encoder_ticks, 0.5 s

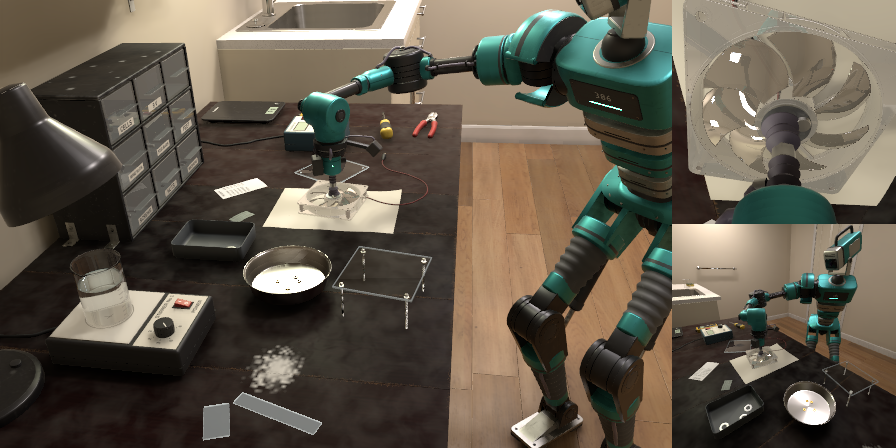R joints 98 65 -69 78 -99 88 38, 482 -370 23, 0 0 -100, 46 89 0, 40. Torso joints 323. Camera 1144 659 625, -47 -74 -48, -82 56 -5
3168,2788,1263,2930,921,3044,2484,40,323

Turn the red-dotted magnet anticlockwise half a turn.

3192,2792,1227,2932,932,3033,1839,40,323
